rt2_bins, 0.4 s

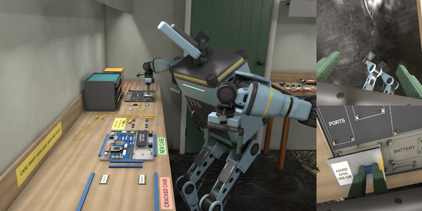R -30 -809 61, 0 -1 -100, -52 -86 1, 13. L 333 389 153, 0 0 -100, 47 -88 0, 110. Base. Camera 1046 1083 591, -50 -82 -28, -85 52 1

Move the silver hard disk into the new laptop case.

0 183 174 137 129 127 128 234 128 128 128 128 128 128 0 128 128 128
